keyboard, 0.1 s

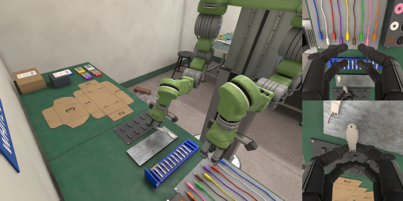R 26 579 588, -21 96 17, -50 5 -86, 10, tips 18 -13 146, 18 13 146, -18 6 143, -18 -6 143. L 224 472 338, 0 100 -1, -75 -1 -67, 18, tips 19 17 147, 18 -17 146, -18 -17 146, -18 16 146. Base. Camera 636, 1 59 81, 100 -2 0

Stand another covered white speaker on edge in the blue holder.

R> d5 r5 s10 i1 q10 l1 x10
